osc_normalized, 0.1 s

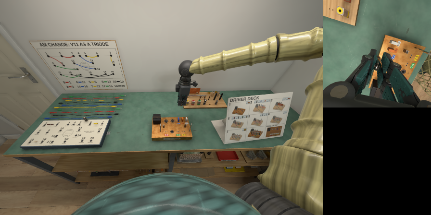R 647 -251 180, 1 -1 -100, -99 17 -1, 13. Base. Camera 130 -16 681, 69 -13 -71, -19 -98 0

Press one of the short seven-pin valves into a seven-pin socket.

[-0.041, 0.133, -0.037, 0.000, 0.000, 0.000, 0.99, 0.000, 0.000, 0.000]
